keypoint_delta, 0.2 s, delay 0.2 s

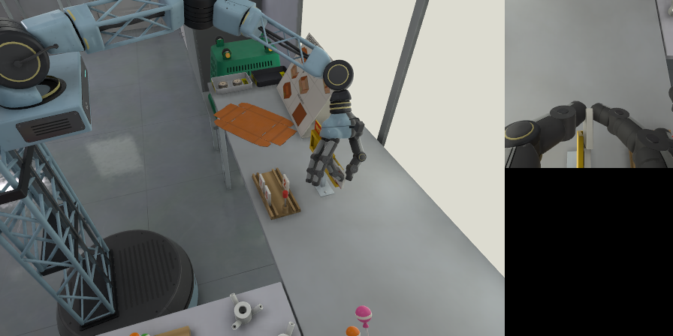R 241 674 682, 6 82 -57, -97 -8 -22, 2, tips 0 -14 175, 30 99 175, 0 11 177, -30 94 177. Base. Camera 844, -3 68 73, 100 4 0

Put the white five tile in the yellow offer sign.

R498507512495499499504500501t500511495i500500500m500481491r500500500
